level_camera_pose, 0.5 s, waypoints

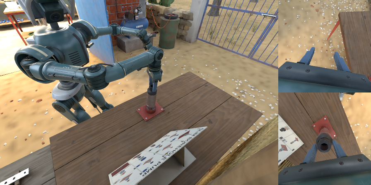R 78 496 578, 0 100 -1, -27 1 96, 52. L 125 530 1073, 49 86 11, 23 -1 -97, 64. Base. Camera 725, 0 69 73, 100 1 0
R520624395500600499473501596052 L531632518549586511523499403064 B500500500

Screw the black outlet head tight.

R520624394500600499549501587034
